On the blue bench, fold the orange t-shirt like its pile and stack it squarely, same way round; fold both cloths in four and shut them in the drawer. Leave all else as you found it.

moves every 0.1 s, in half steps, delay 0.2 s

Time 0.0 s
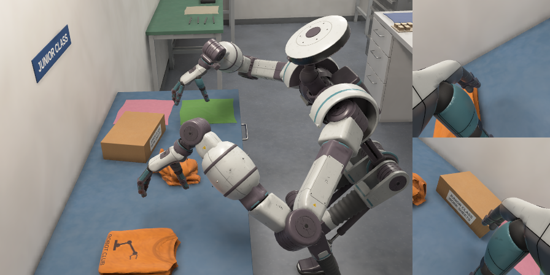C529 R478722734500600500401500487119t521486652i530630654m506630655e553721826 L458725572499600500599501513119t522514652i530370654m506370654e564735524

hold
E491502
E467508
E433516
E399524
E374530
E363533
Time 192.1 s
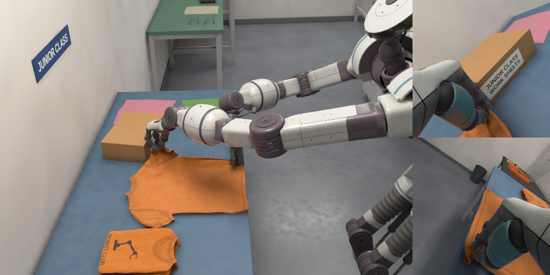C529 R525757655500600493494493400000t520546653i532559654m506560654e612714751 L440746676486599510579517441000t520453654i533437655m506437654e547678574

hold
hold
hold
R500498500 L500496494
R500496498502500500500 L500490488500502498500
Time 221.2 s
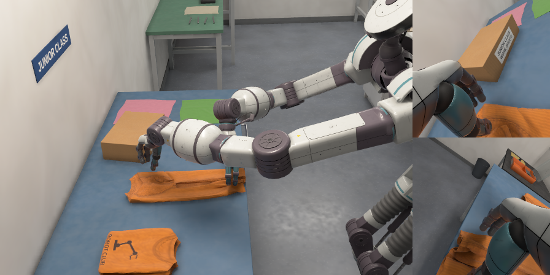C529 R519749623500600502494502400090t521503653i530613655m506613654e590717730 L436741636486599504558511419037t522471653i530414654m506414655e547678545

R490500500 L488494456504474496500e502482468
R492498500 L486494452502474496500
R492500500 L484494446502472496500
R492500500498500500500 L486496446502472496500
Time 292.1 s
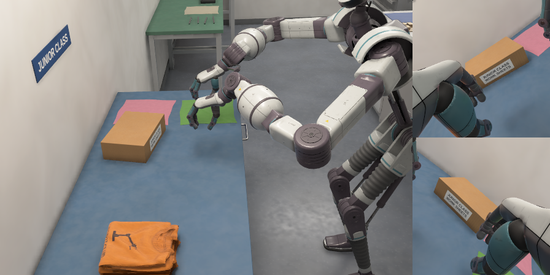C529 R492723744483598498402483488038t521529653i530587655m506587655e587676850 L491723684483598503597518484038t521471653i530413654m506413655e583689579

B500459500
B500460500
B500461500
B500462499
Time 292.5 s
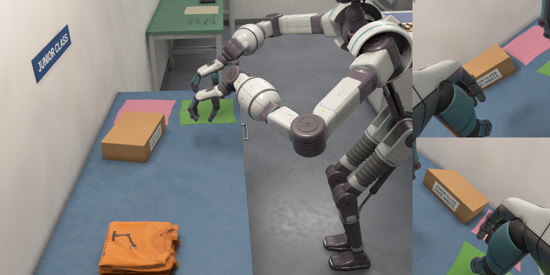C529 R493723759483598498402483488038t521529653i530587655m506587655e588676863 L491723699483598503597518484038t521471653i530413654m506413655e583689592

B500462499
B500463500
B500464500
B500466500
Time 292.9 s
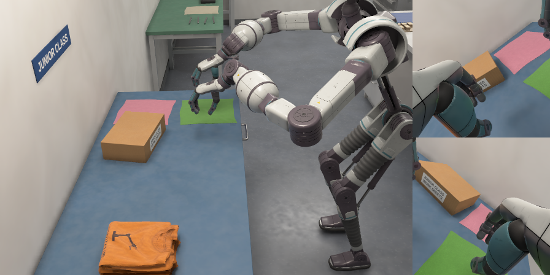C529 R493723776483598498402483489038t521529653i530587655m506587655e588676880 L491723716483598503597518484038t521471653i530413654m506413655e583689609

B500467500
B500469500
B500470500
B500471500
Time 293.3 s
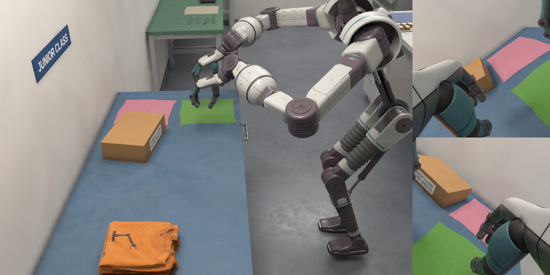C529 R493723790483598498402483488038t521529653i530587655m506587655e588676894 L492723730483598503597518484038t521471653i530413654m506413655e583689623

B500473500
B500475500
B500476500
B500478500
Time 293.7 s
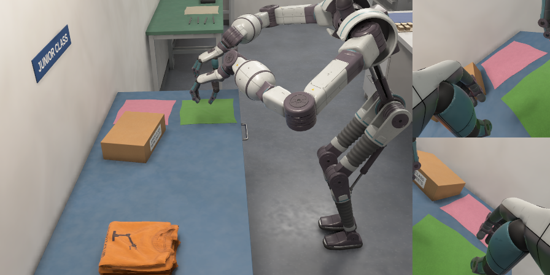C529 R493723803483598498402483488038t521529653i530587655m506587655e589676907 L492723743483598503597518484038t521471653i530413654m506413655e583689636

B500480500
B500482500
B500484500
B500486500
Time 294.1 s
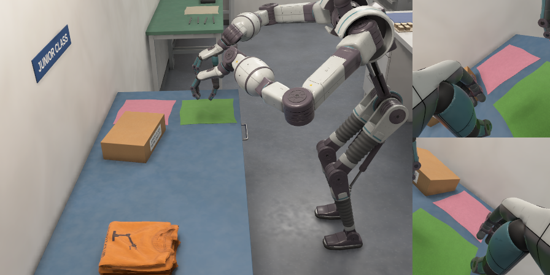C529 R494723813483598498402483488038t521529653i530587655m506587655e589676918 L492723753483598503597518484038t521471653i530413654m506413655e584689647

B500488500
B500490500
B500492500
B500494500
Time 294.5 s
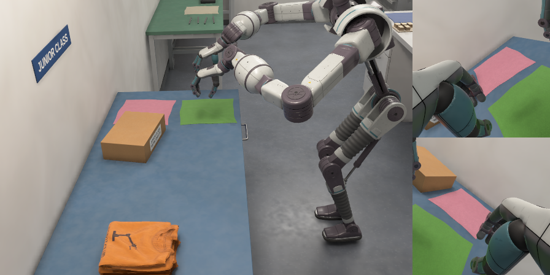C529 R494723818483598498402483488038t521529653i530587655m506587655e589676922 L492723758483598503597518484038t521471653i530413654m506413655e584689651

B500496500
hold
hold
hold
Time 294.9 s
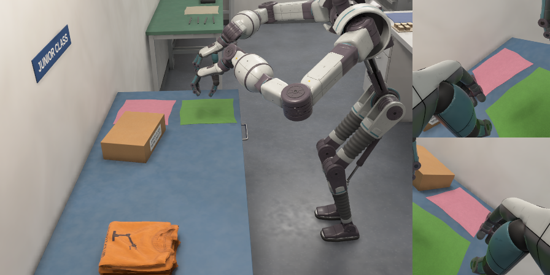C529 R494723821483598498402483488038t521529653i530587655m506587655e589676925 L492723761483598503597518484038t521471653i530413654m506413655e584689654

R490506498500500498500t500499500i500501500m500501500 L490506498500498498500t500501500i500499500m500499500
R476514498 L478512498
R462524496500502496500 L464522498500496496500
R452530492500504494500 L456528496500496494500
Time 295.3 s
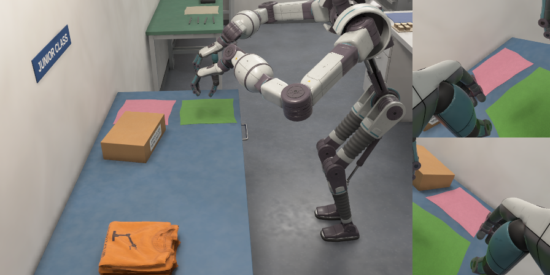C529 R493724821484599498402483489039t521528653i530587655m506588655e588676924 L491724760483599503597517485039t521472653i530413654m506412655e583690655

R448534492502504492500 L452532494498494492500
R450536492502502494500e472506466 L454534492498494492500
R454536494502502494500e474506468 L456536496500494494500
R456538494500504494500e476510468 L458536496500494494500
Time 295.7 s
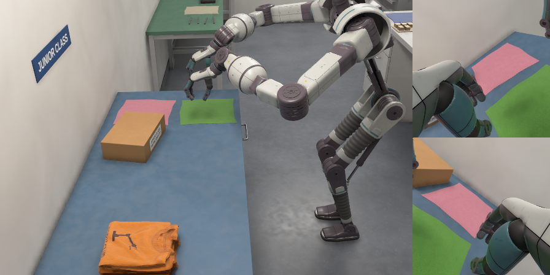C529 R484730820488599499401488491040t521528653i530588655m506588655e583678919 L483729760487599502598513487040t521472653i530412654m506412655e580691659

R458542494500504494500 L460540496498494494500
R456542494500504494500 L460540494498496494500
R458544492500502494500 L462544496500496494500e484506524
R460544494502504494500 L464544494500494494500
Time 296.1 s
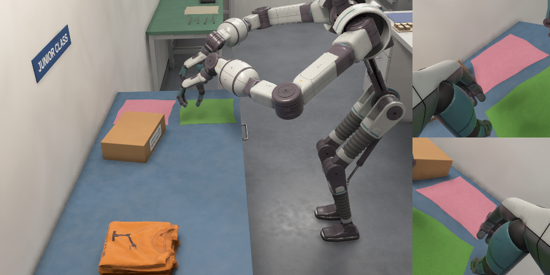C529 R474739819494600499400494493040t521528653i530588655m506588655e577681909 L473738759494600500599506492040t521472653i530412654m506412655e575694667

R462546494502504494500 L466542496500494494500
R468546492500504494500 L470546496500496494500
R478548496500504496500e488512472 L480546498500498494500
R490544498500502498500 L492544498
